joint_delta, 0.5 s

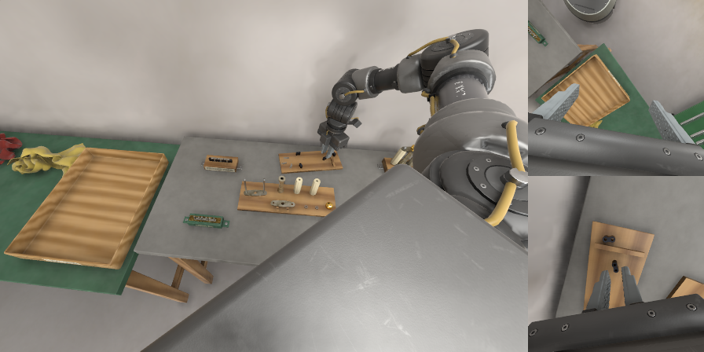R joints 87 67 -123 85 -54 2 24, 431 -570 53, -1 0 -100, -100 9 1, 19. L joints 143 38 -136 97 -78 38 137, 506 381 444, 0 0 -100, 0 100 0, 110. Torso joints 874. Head -35 55. Camera 109 -41 699, 47 -33 -82, -57 -82 0

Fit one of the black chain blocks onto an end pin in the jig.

R492499499496511496494500
